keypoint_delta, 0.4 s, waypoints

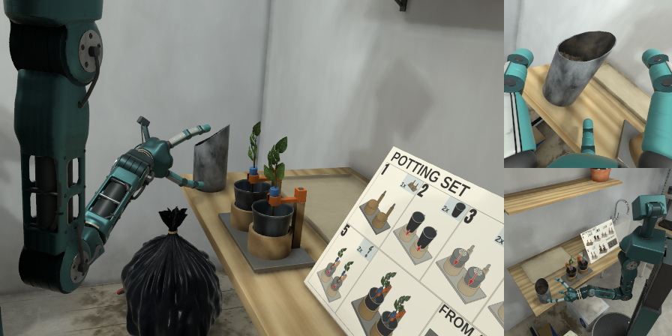R -128 365 1155, 67 7 74, 74 0 -67, 148, tips 0 -85 153, 73 42 153, -73 42 153. Base. Camera 1367, 2 32 95, 100 -7 0

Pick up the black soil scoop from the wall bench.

R505505505499500501499498501t500500500i500500500m500500500 B500500500
